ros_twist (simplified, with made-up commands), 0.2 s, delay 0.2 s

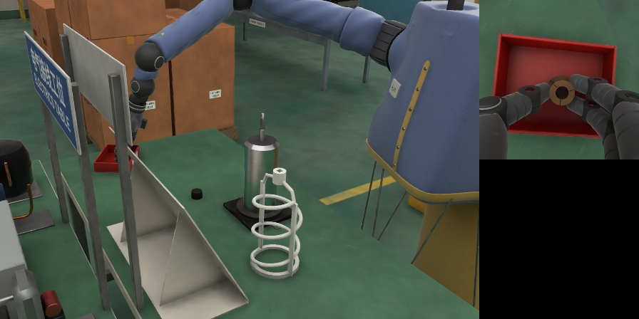R 950 -382 35, 35 -11 -93, -18 -98 4, 19, tips 0 -21 176, 15 22 178, -15 20 178. Camera 807 1102 720, -16 -88 -44, -98 17 1

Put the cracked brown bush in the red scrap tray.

twist: {linear: {x: 0.000, y: -0.002, z: -0.001}, angular: {x: 0.00, y: 0.00, z: 0.00}}
gripper: {position: 0.028}
thumb: {thumb_x: 0.000, thumb_y: -0.018, thumb_z: 0.001}
index: {index_x: 0.000, index_y: 0.017, index_z: 0.002}
middle: {middle_x: 0.000, middle_y: 0.016, middle_z: 0.000}
